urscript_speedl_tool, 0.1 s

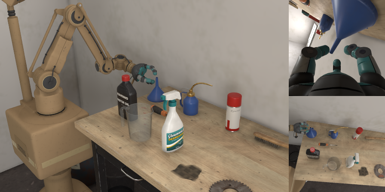R 10 777 1891, 81 28 -51, 53 0 85, 41, tips 0 -31 119, 26 15 119, -27 16 119. Camera 888, -2 42 91, 100 4 0

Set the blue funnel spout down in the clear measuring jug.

speedl(in_tool([-0.002, 0.000, 0.084, 0.00, 0.00, 0.00]), a=5)
rq_move(174)
set_thumb([0.000, -0.010, 0.008])
set_index([0.015, 0.002, 0.012])
set_middle([-0.007, 0.004, 0.013])
